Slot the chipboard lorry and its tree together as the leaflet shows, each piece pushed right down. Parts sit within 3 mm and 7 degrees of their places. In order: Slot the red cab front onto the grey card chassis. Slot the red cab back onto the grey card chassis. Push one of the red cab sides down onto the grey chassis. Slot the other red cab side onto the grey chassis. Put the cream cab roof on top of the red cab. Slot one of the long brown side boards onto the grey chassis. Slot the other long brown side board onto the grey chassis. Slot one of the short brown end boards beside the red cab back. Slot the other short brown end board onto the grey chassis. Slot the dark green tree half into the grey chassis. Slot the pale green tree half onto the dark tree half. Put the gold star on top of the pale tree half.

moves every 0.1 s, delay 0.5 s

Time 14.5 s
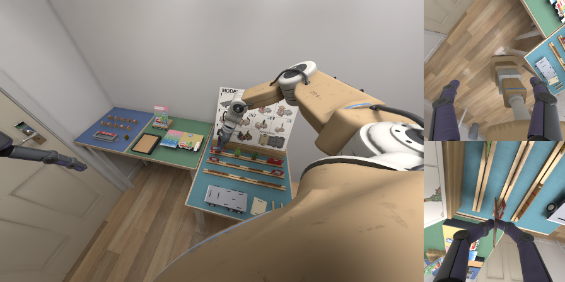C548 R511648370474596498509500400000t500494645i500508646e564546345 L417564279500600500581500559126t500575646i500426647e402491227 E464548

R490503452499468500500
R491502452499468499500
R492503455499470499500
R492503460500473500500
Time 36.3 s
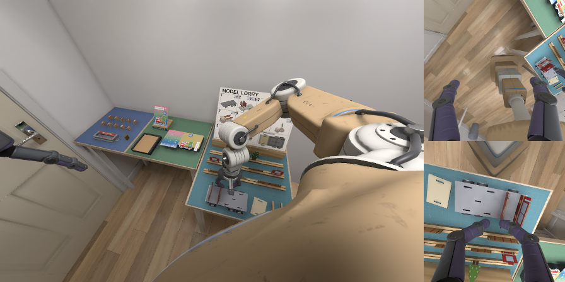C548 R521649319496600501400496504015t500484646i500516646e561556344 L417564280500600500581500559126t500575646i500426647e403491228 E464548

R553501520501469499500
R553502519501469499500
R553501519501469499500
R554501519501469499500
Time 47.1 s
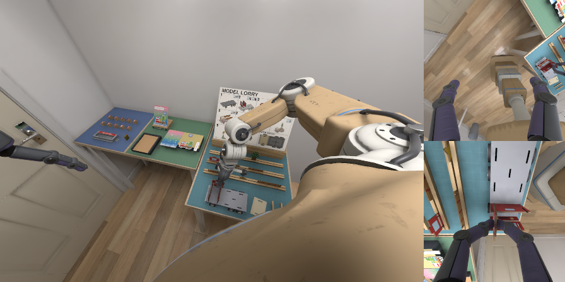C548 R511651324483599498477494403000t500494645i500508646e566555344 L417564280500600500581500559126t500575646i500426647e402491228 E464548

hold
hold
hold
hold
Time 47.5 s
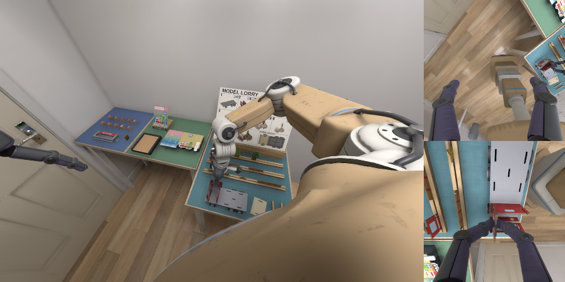C548 R510651324490599497477494403000t500494645i500507646e561555344 L417565280500600500581500559126t500575646i500426647e403491228 E464548

hold
hold
R500498498
R500496499
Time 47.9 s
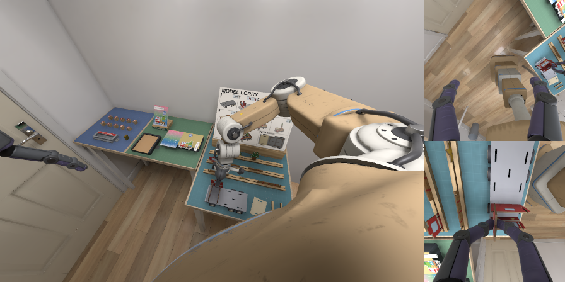C548 R509651324489599497477494403000t500494645i500508646e560555344 L417564280500600500581500559126t500575646i500426647e402491228 E464548

R499496499
R498497499
R498499499500499500500
R499501499
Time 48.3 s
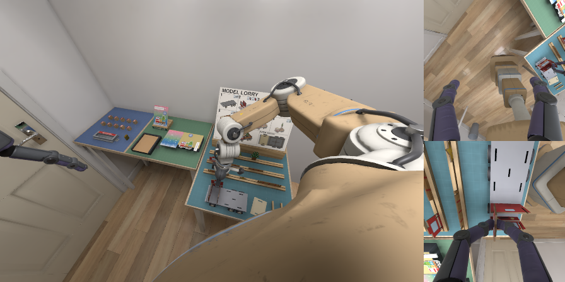C548 R510651324489599497477494403000t500494645i500508646e561555344 L417564280500600500581500559126t500575646i500426647e402491228 E464548

R500502498
R500502498t500511495i500481490
R500502499
R499502499
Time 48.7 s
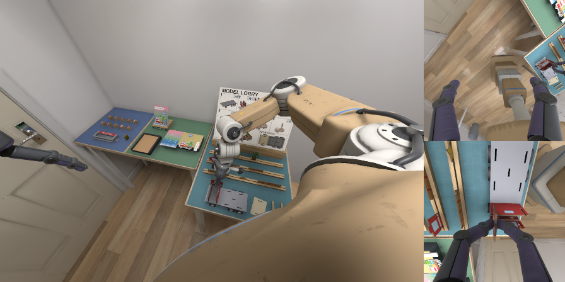C548 R509651324489599497477494403000t500494645i500508646e560554344 L417564280500600500581500559126t500575646i500426647e402491227 E464548

R499502499
R499503499
R500499499
hold
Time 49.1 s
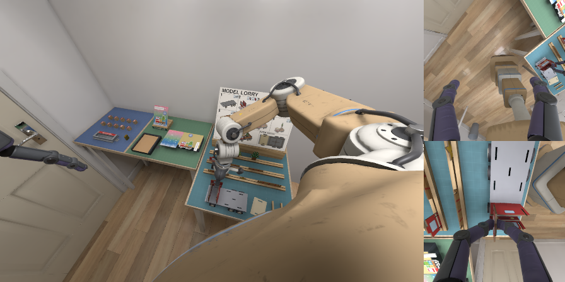C548 R509652324489599497478494403000t500494645i500507646e560555344 L417564280500600500581500559126t500575646i500426647e402491227 E464548

hold
hold
hold
hold
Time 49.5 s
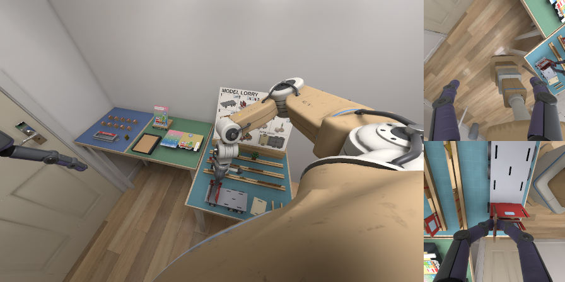C548 R508652325489599497478494403000t500494645i500507646e559556344 L417564280500600500581500559126t500575646i500426647e402491228 E464548

R500495499
R500492499
R498494499499500497500
R497497499499500494500
R496498500499500493500
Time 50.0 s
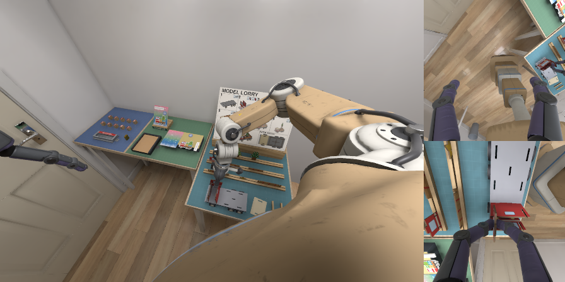C548 R508652325489599497478494403000t500493645i500507646e560555344 L417564280500600500581500559126t500575646i500426647e402491228 E464548

R496498500499500493500
R497498499
hold
hold
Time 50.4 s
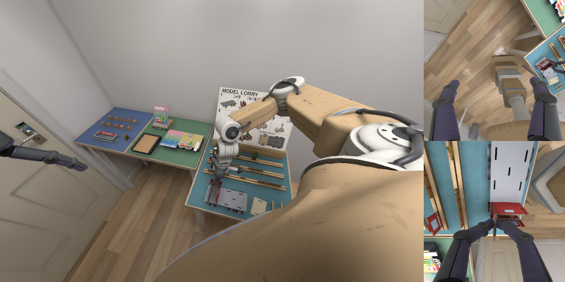C548 R508651325492600496478494403000t500493646i500507646e556554344 L417564280500600500581500559126t500575646i500426647e402491227 E464548

R501499499
hold
hold
hold
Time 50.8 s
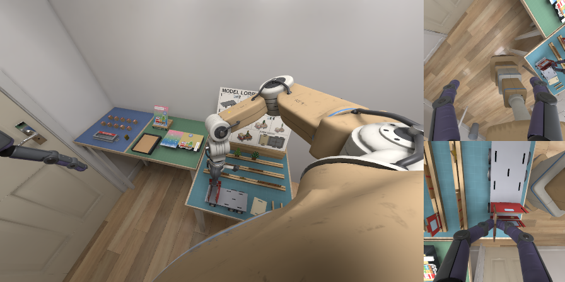C548 R507650325499600495477495403000t500493646i500507646e551554344 L417564280500600500581500559126t500575646i500426647e403491227 E464548

hold
hold
hold
hold
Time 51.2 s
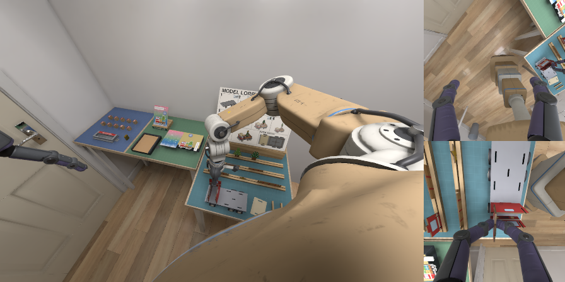C548 R507651325499600495477495403000t500493646i500507646e551554344 L417564280500600500581500559126t500575646i500426647e402491227 E464548

R503499498501499501500
R505498497502499504500
R505498497503500508500
R505498497503500510500
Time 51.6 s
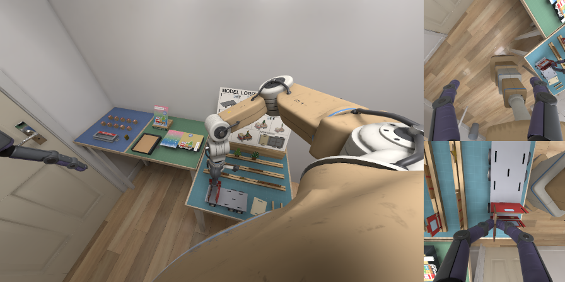C548 R507651325499600495477495403000t500493646i500507646e551554344 L417564280500600500581500559126t500575646i500426647e402491227 E464548

R505498497503500511500
R504499497502500509500t500512494i500482491
R502500498
R501501499
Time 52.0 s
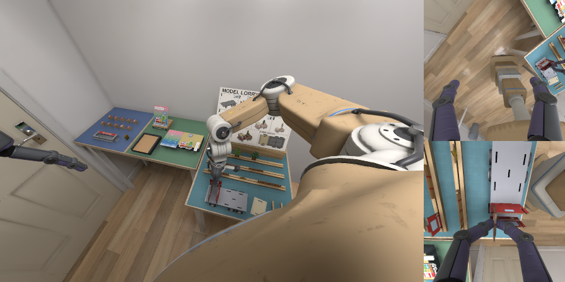C548 R508650325495600497478496402000t500493646i500507646e556554344 L417564280500600500581500559126t500575646i500426647e403491227 E464548

R500501499
R501501498
R503500498
R503500498500500498500
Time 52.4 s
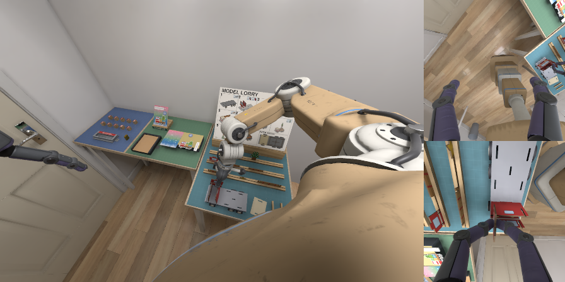C548 R509650324483599500479496402000t500493645i500507646e565555344 L417564280500600500581500559126t500575646i500426647e402491227 E464548

R499500499499500494500
R495501500498500491500
R493500500497500490500
R494501500498500492500
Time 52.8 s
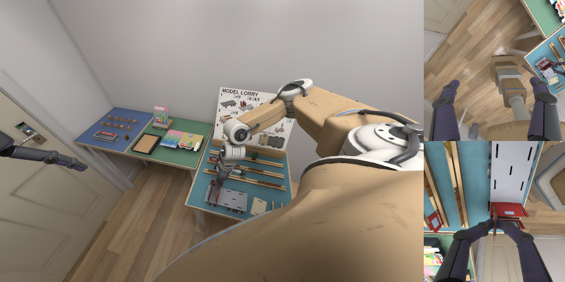C548 R510651324482598500479496402000t500493645i500507646e566556343 L417564280500600500581500559126t500575646i500426647e402491227 E464548

R496502499499500495500
R498503499500500497500
R500505499
R501498499500500500500
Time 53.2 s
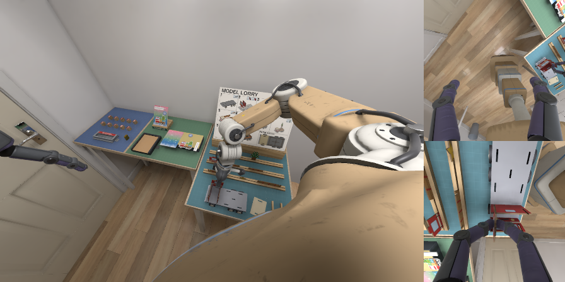C548 R509652324491600498479496402000t500493645i500507646e557556344 L417564280500600500581500559126t500575646i500426647e402491228 E464548

hold
hold
hold
hold
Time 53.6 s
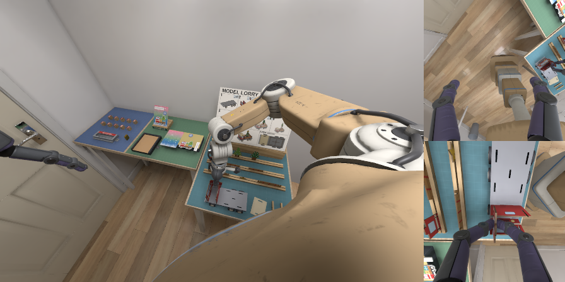C548 R508653325497600496478496403000t500494645i500507646e553556344 L417564280500600500581500559126t500575646i500426647e402491228 E464548

hold
R500499498
R500502499500500499500
R500504499499500498500
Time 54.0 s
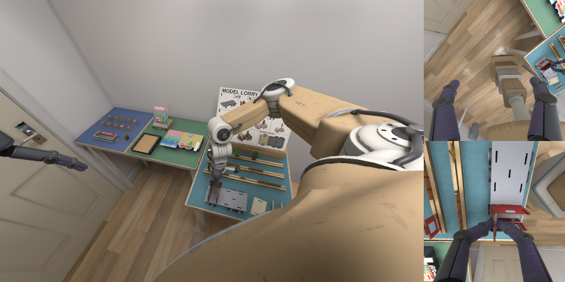C548 R508653325497600496478496403000t500494645i500507646e553556344 L417564280500600500581500559126t500575646i500426647e402491227 E464548

R500505499
R501504499
R501504498
R501505499
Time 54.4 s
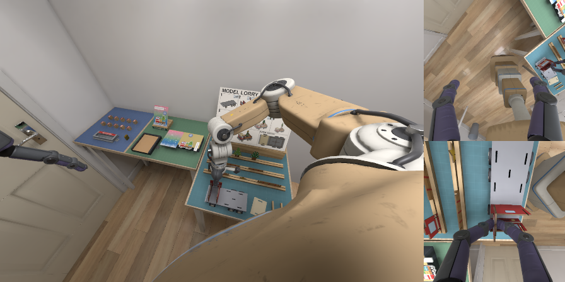C548 R508653325497600496478496403000t500494645i500507646e553556344 L417564280500600500581500559126t500575646i500426647e402491227 E464548

R500505499
R500504499
hold
R500500499
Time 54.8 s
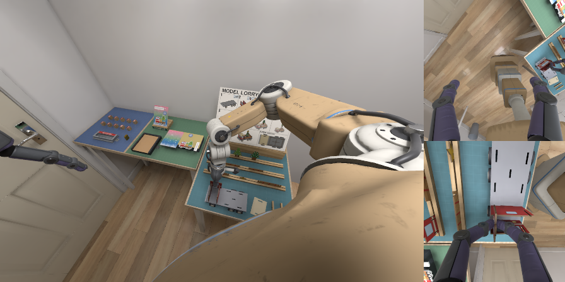C548 R508655324499600495478495403000t500494645i500507646e552557343 L417564280500600500581500559126t500575646i500426647e402491227 E464548

R500500498
R500501498
hold
R500500499
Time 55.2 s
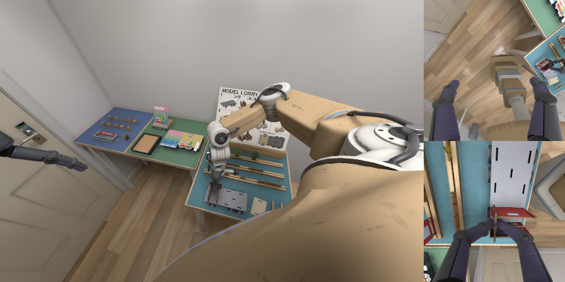C548 R508658325499600495478495403000t500494645i500507646e552559343 L417564280500600500581500559126t500575646i500426647e402491227 E464548

R501500499
R501501499
hold
hold
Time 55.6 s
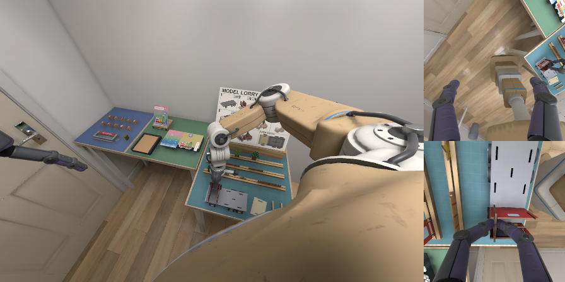C548 R508658324499600495478495403000t500494645i500507646e551559343 L417564280500600500581500559126t500575646i500426647e402491227 E464548

R500499499
hold
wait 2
R500499499
hold
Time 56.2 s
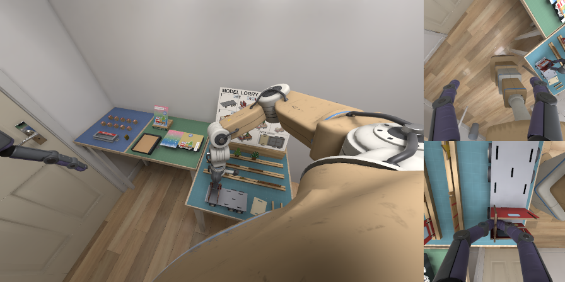C548 R508659325499600495478495403000t500494645i500507646e552559343 L417564280500600500581500559126t500575646i500426647e402491228 E464548

hold
hold
hold
Rt500506497i500490495
R501500498t500501500i500499500
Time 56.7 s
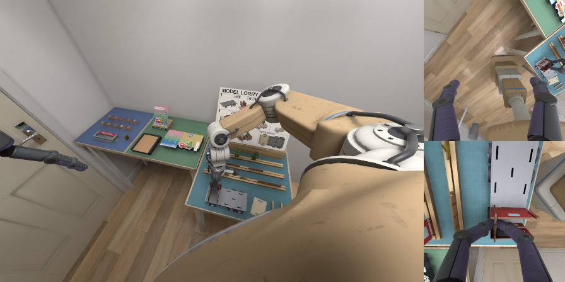C548 R508658325499600495478495403000t500494645i500507646e551559343 L417564280500600500581500559126t500575646i500426647e402491228 E464548

Rt500498500i500502500
Rt500496500i500504500
Rt500493500i500506500
Rt500493500i500506500
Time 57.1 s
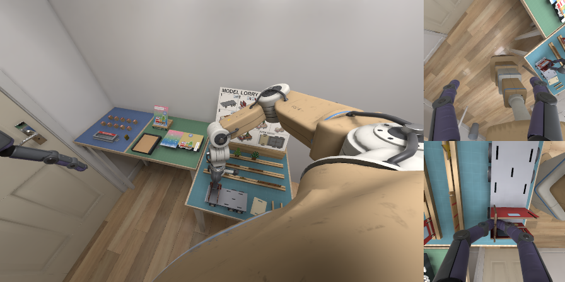C548 R508658325499600495478495403000t500494645i500508646e551559343 L417564280500600500581500559126t500575646i500426647e402491228 E464548

Ri500504500
hold
hold
hold
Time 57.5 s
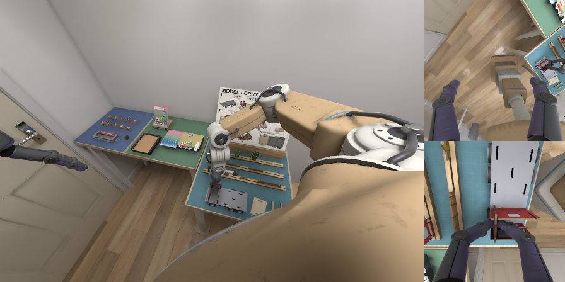C548 R508659325499600495478495403006t500489645i500512646e552559342 L417564280500600500581500559126t500575646i500426647e402491227 E464548

Rt500500501
hold
R500497499
R500492499
R500485499
R501479499
R500476505
R499479517501500500500
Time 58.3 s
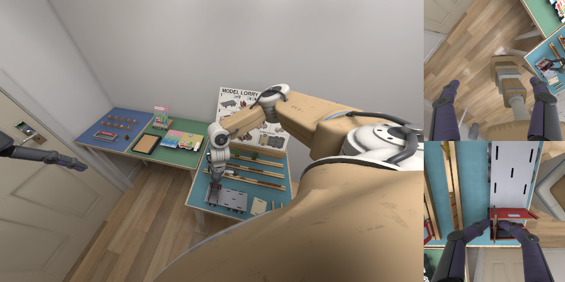C548 R508659325499600495478495403015t500484646i500516646e552559342 L417564280500600500581500559126t500575646i500426647e402491227 E464548

R498487531
R498497544501501499500
R498503551502501499500
R498504553
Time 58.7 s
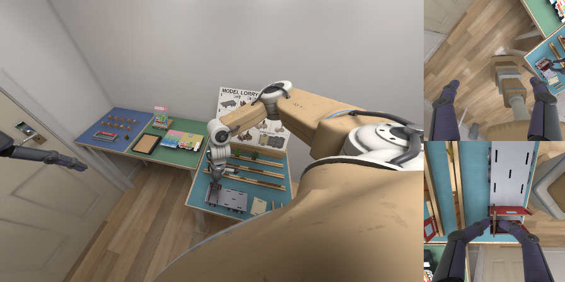C548 R508654325499600495478495403015t500484646i500516646e552556343 L417564280500600500581500559126t500575646i500426647e402491227 E464548

R498504551503500500500
R498505546503501500500
R498507538
R499511525502500500500
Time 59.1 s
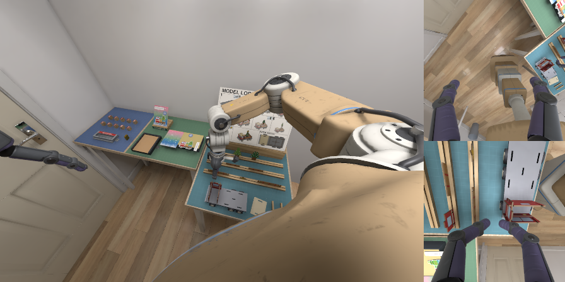C548 R508649337499600496478496403015t500484646i500516646e554552345 L417564280500600500581500559126t500575646i500426647e402491228 E464548

R499513515
R500511505
R501506500
R501502498
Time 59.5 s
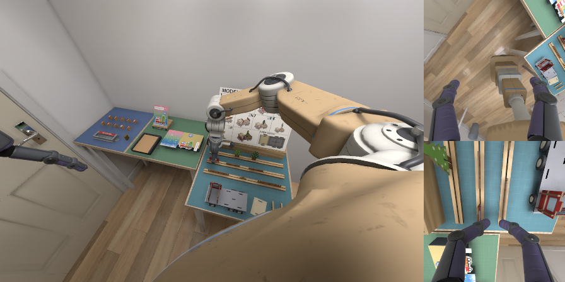C548 R506651359500600498477498403015t500484646i500516646e549552344 L417564279500600500581500559126t500575646i500426647e402491227 E464548

hold
hold
hold
R500498498
